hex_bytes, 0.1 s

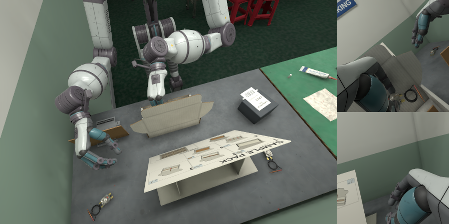R -235 524 131, 72 63 -30, -24 -18 -95, 16, tips 21 39 153, 30 76 154, 6 76 154. L -77 554 322, 11 92 -39, -4 39 92, 7, tips 22 -39 153, 23 -78 154, 9 -56 79. Base. Camera 1489, -7 86 50, 100 8 0

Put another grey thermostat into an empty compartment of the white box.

800800800800800800DCA80080080080080080080080080080781C8457DD80E81CFFF800800800800800800800800800800800800
